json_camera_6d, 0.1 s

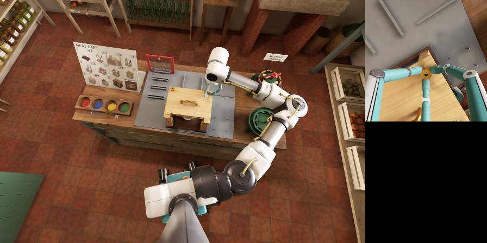R 157 -168 993, 1 36 93, 36 87 -34, 15, tips 0 -15 198, 12 7 199, -12 6 198. Base. Camera 1083, 0 -36 -93
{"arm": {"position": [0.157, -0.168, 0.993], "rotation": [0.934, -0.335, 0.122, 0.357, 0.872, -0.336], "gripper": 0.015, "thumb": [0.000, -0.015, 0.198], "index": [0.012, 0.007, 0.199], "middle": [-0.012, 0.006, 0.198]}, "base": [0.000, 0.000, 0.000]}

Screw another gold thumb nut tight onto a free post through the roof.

{"arm": {"position": [0.157, -0.167, 0.992], "rotation": [0.962, 0.252, -0.106, -0.274, 0.898, -0.345], "gripper": 0.001, "thumb": [0.000, 0.000, 0.193], "index": [-0.008, -0.004, 0.190], "middle": [0.006, -0.003, 0.191]}, "base": [0.000, 0.000, 0.000]}
